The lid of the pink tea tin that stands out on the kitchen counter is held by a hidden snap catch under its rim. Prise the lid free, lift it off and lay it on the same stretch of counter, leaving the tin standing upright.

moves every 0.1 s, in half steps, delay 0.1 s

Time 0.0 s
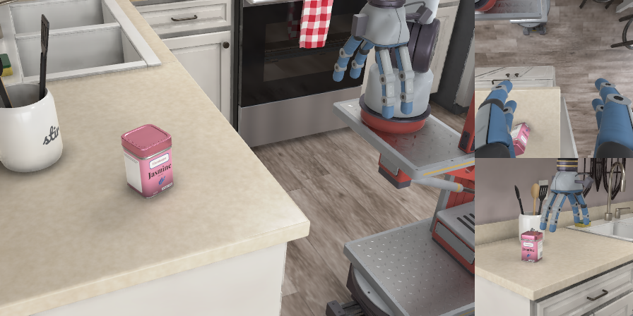C534 R563596451500600500538500408126t518426647i518574647m482574647r482426647e602502531

hold
R490502501500496500500t500504500i500496500m500496500r500504500
R473508503500492500500t500507500i500493500m500493500r500507500
R449514508500488500500t500510500i500490500m500490500r500510500
R424520513500486500500t500509500
R409526520500486500500t500507502i500489503m500489503r500511503
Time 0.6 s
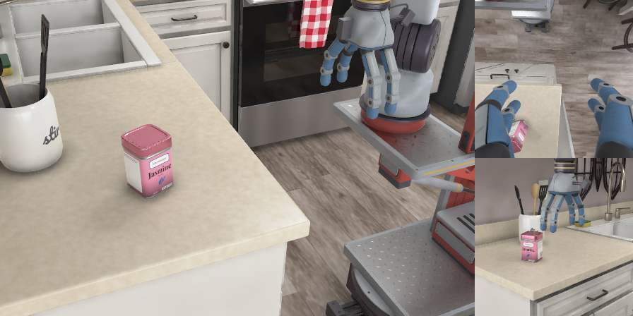C534 R553599452500600500546500411112t518436647i518564647m482564647r482436647e599502528

R406530525500488500500t500496500i500500499m500500499r500500499
R408528531500488502500t500497499i500498499m500498499r500502499
R407528533500486502500t500500498
R407528535502486502500t500505499
R407530535502486502500t500513502i500482502m500482502r500518502
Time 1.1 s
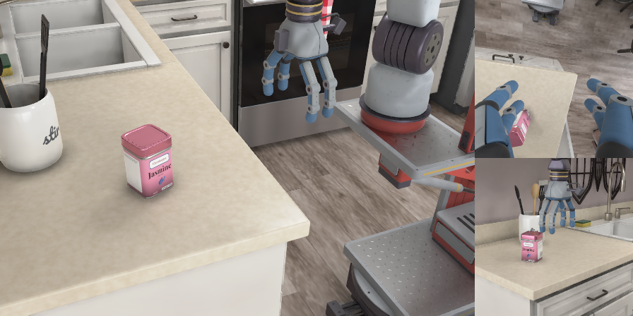C534 R525608461500600500557500418105t518439646i518560647m482560647r482440647e588504521

R409528538500486502500t500502500i500501500m500501500r500499500
R411530538500488500500i500503500m500503500r500497500
R409528536500488502500
R407528535502486502500i500504499m500504499r500496499
R407526533502486502500
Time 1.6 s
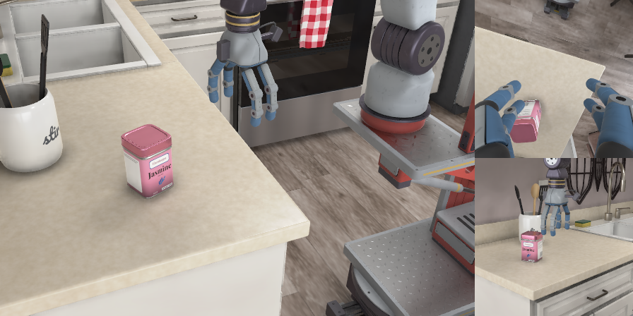C534 R500615471500600500567500426104t518440646i518560647m482560647r482440647e573509517

R406528529500488500500
R409526522500490500500
R414524514
R431516508
R451510502
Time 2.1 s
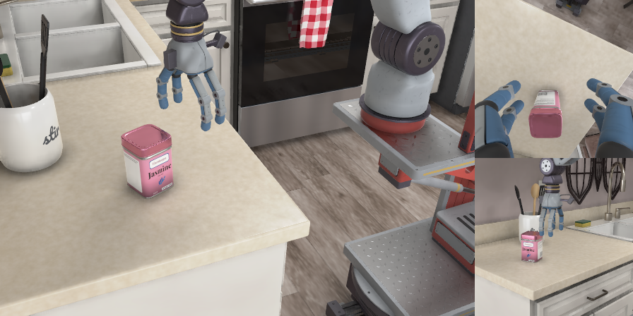C534 R479621475501600500572500430105t518440646i518560647m482560647r482440647e556517514

R474506499
hold
hold
R500500498
R491506493
R482512486500502500500
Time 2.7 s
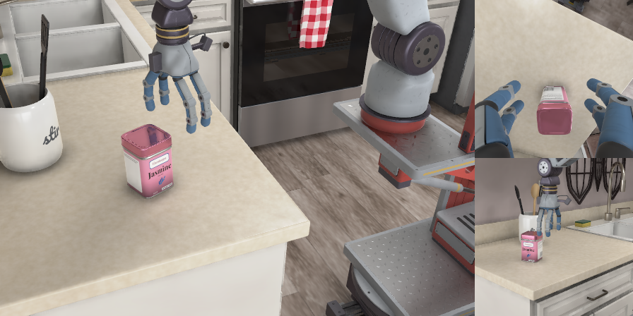C534 R476622475500600500571500430105t518440646i518560647m482560647r482440647e553519513

R473522477
R465526470500502502500
R462530465
R462528465t500504500i500498500m500498500r500502500
R464526466t500508500i500495500m500495500r500505500
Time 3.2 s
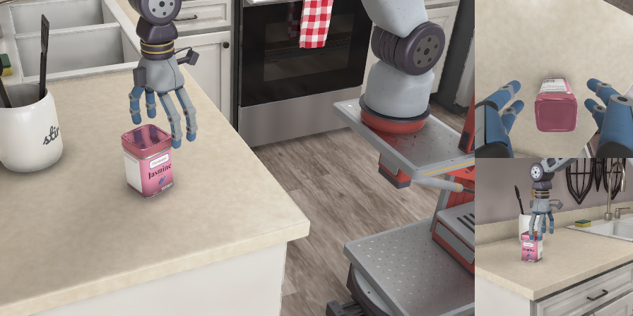C534 R467629467500600500570500429104t518440646i518560647m482560647r482440647e544528506

R469520468t500511500i500491500m500491500r500508500
R478512477t500510500i500489500m500489500r500511500
R486506486i500489500m500489500r500512500
R491502493t500504500i500489500m500489500r500512500
R496500498t500503500i500500501m500489500r500511500
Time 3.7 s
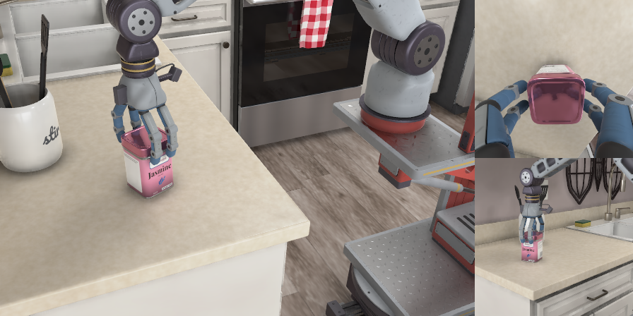C534 R462632461500600500570500429080t518453646i518548646m482548647r482452647e539533503

Rt500505500i500502500m500495500r500505500
Rt500507500m500501500r500499500
Rt500501500i500489499m500490499r500509499
Rt500512499i500471496m500471495r500526495
Rt500523496i500457490m500455488r500541489
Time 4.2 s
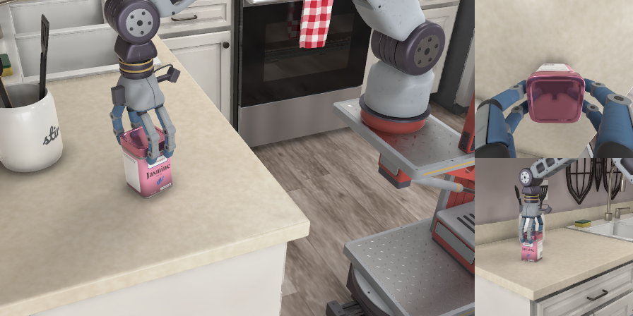C534 R461632461500600500570500429073t518455646i518544646m482542646r482458646e539533503

Rt500528495i500459489m500457487r500544487
Ri500461490m500459488
hold
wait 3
R500496500
hold
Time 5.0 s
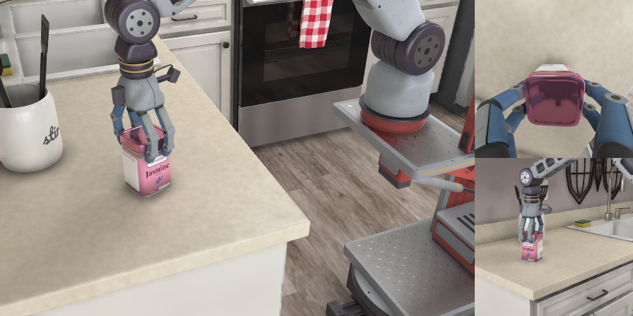C534 R461632461500600500570500429069t519457646i518542646m482540646r482460646e539533503

hold
hold
R500502500t500513498i500480497m500478496r500522496
R500504500t500499500i500500501m500499500r500501500
R500504500i500501500m500501500r500499500
hold
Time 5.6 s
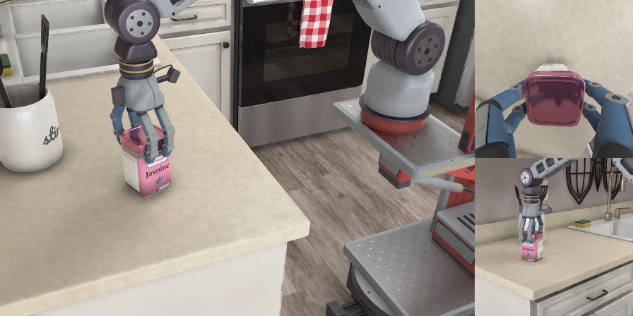C534 R461632461500600500570500429073t519455646i518544647m482542646r482457646e539534503

Rt500500501
Rt500499500i500500499m500501500r500499500
Rt500496500i500504500m500504500r500496500
Rt500492499i500509500m500510500r500490500
Rt500492500m500510500r500490500
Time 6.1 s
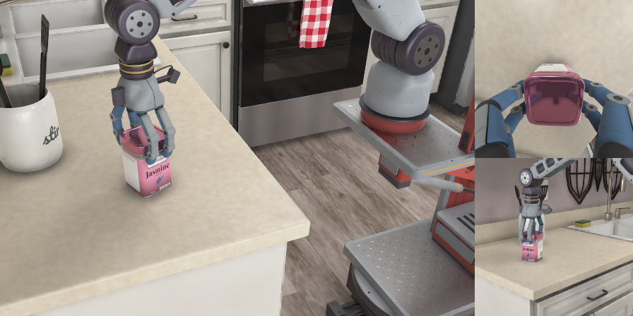C534 R461632461500600500570500429084t519449646i518549646m482548646r482451646e539534503

Rt500497500i500505500m500507500r500494500
Ri500501500m500502500
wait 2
R500496500
R504480502
R505466505
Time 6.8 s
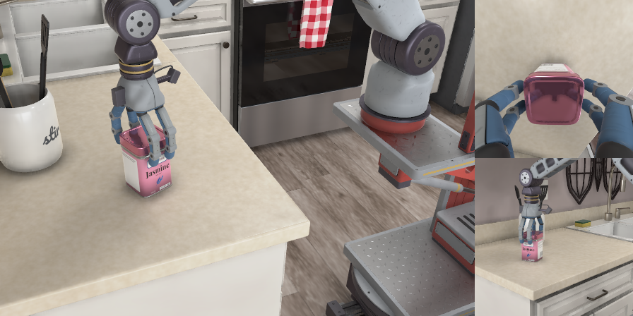C534 R461632461500600500570500429088t519448646i518552646m482552646r482448646e539533503

R504472504
hold
hold
Rt500503500i500498500m500498500r500503500
Rt500506500i500494500m500494500r500506500
hold
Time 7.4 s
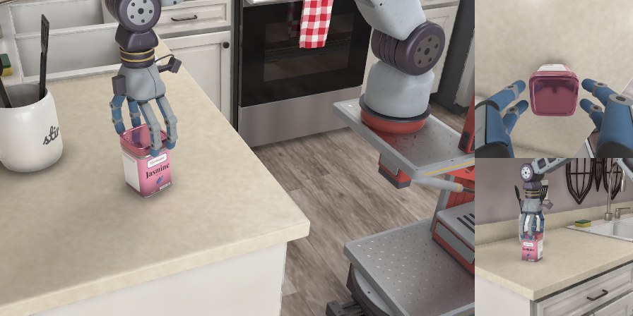C534 R462627462500600500570500429084t519450646i518550646m482550646r482450646e541531504

Ri500494500m500494500r500506500
Ri500499500m500494500r500506500
Rt500499500i500496500m500496500r500504500
Rt500503500i500491500m500491500r500509500
Rt500507501i500485500m500486500r500515500
R500498500t500508500i500485499m500485499r500516499
R500490500
R500480500r500517499
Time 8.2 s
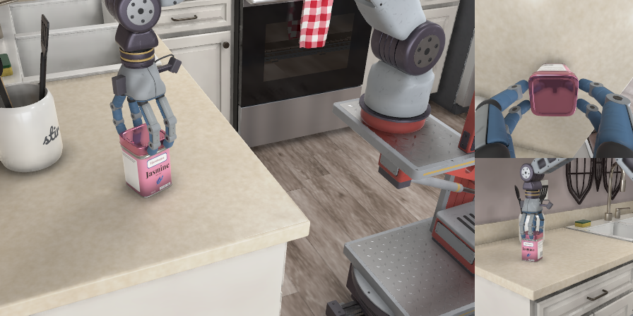C534 R462626462500600500570500429076t519453647i518545646m482545646r482453646e541531504

R500470500
R500466500r500516499
R500476500
hold
hold
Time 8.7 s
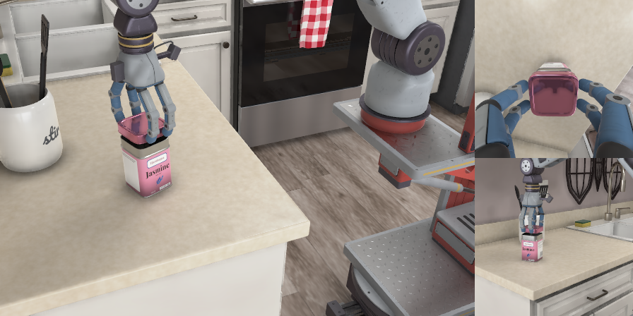C534 R462620462500600500571500429076t519453647i518545646m482545646r482453646e542530505

hold
hold
R500502500
hold
R500502500
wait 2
R511498509
R524494523
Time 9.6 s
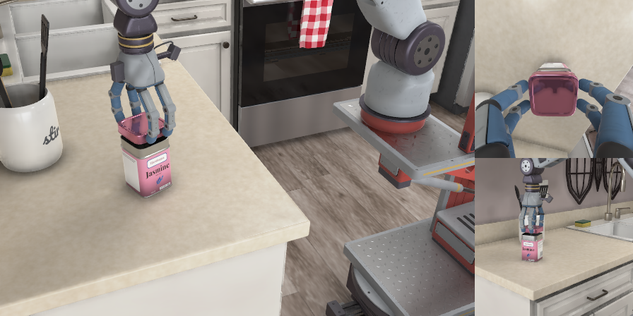C534 R462621462500600500571500429076t519453647i518545646m482545646r482453646e543529505

R542492541
R556496555
R565506562
R563526562
R549554550500500498500
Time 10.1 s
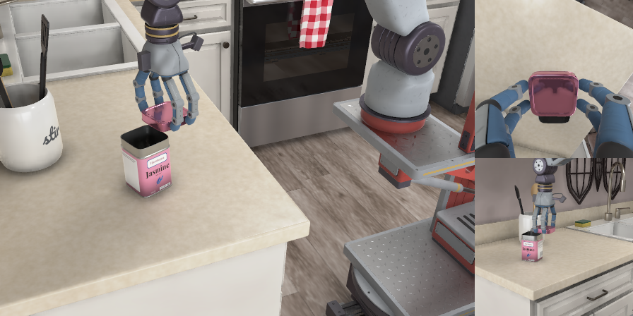C534 R477622477499600500570500429076t519453647i518545646m482545646r482453646e554518514

R533576532
R516590516
R505590507
R500582500
R500568500
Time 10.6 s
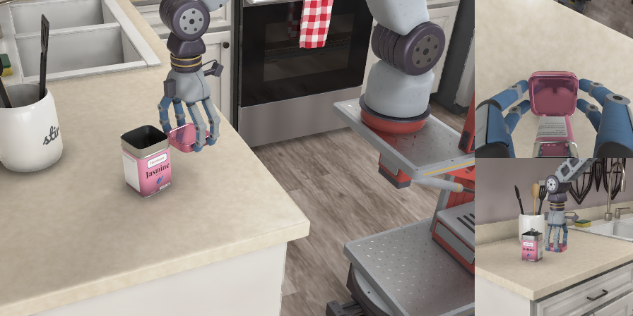C534 R481642481500600500570500429076t519453647i518545646m482545646r482453646e548522512

R500548500
R500532500
R500518500
R500510500
R500504500
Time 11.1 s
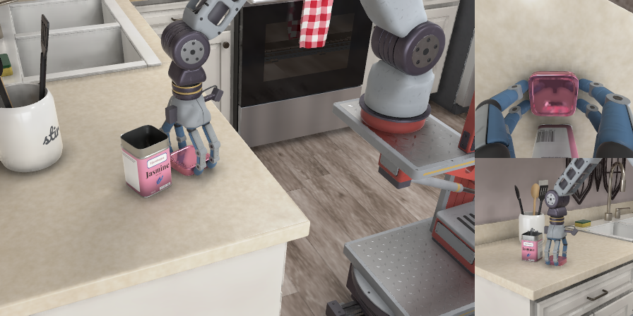C534 R481652481500600500570500429076t519453646i518546646m482545646r482453646e545525510

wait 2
Rt500503500i500493500m500493500r500508500
Rt500501500i500500501m500500501r500500501
Rt500499500i500501500m500501500r500499500
hold
Rt500499500i500501500m500501500r500499500
Rt500499500i500501500m500501500r500499500
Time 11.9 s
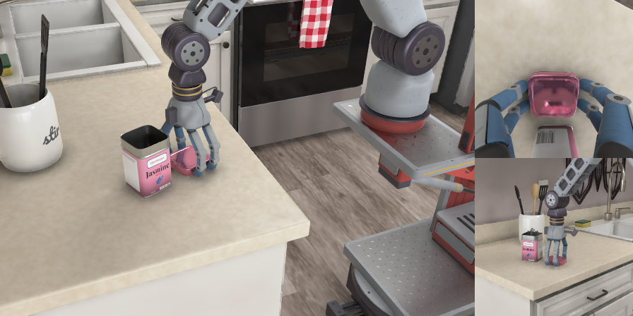C534 R481653481500600500570500429081t519451646i518548647m482547647r482450646e545526510

Rt500495500i500505500m500505500r500495500
Ri500506500m500507500r500496500
Rt500497500i500506500m500507500r500498500
Ri500502500m500505500
R500494500t500499500i500501500m500505500r500499500
R500480500t500495500i500504500m500508499r500496500
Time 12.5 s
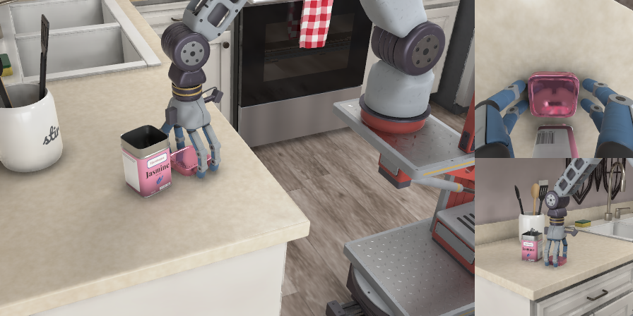C534 R481652481500600500570500429090t519447646i518553647m482555647r482447646e545525510

R504458500t500494500i500505500m500505500r500495500
R510436503m500502500
R517420508m500499500
R525416513
R536418516m500499500
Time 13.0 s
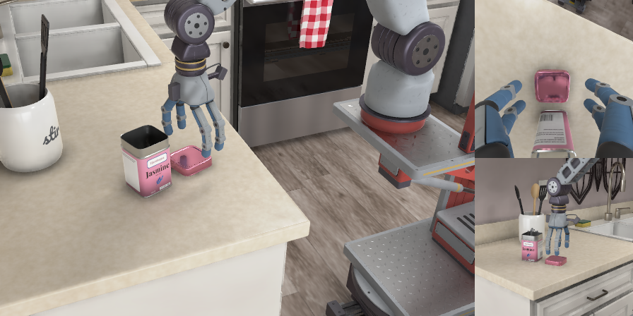C534 R486633483500600500570500429100t519442647i518558647m482558646r482443646e555517515

R546422519
R544436519
R536456518
R523476513
R509490505
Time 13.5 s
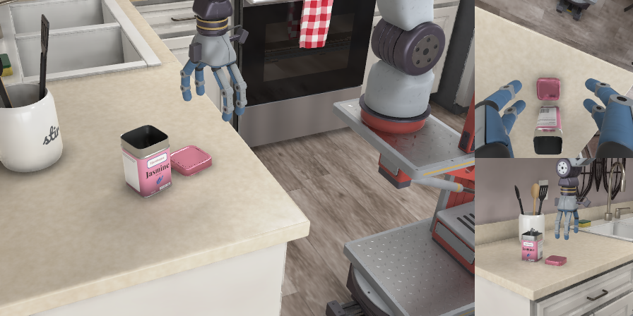C534 R495620488500600500570500429100t519442647i518558647m482558646r482443646e569509522

R502498500
hold
hold
hold
hold
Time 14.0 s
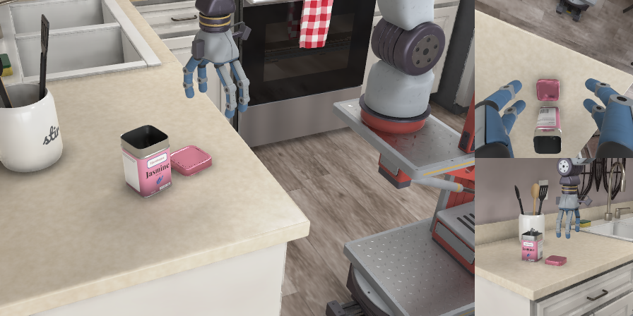C534 R495620488500600500570500429100t519442647i518558647m482558646r482443646e569509522

hold
hold
hold
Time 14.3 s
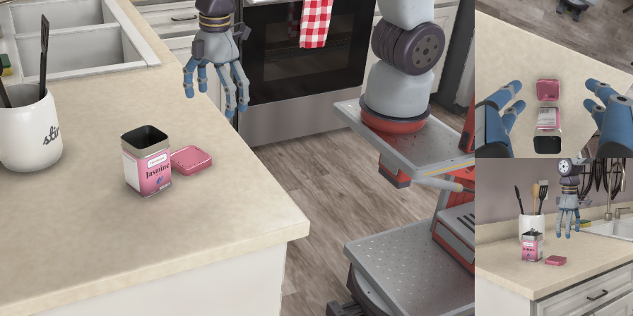C534 R495620488500600500570500429100t519442647i518558647m482558646r482443646e569509522

hold
hold
hold
hold
hold
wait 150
done
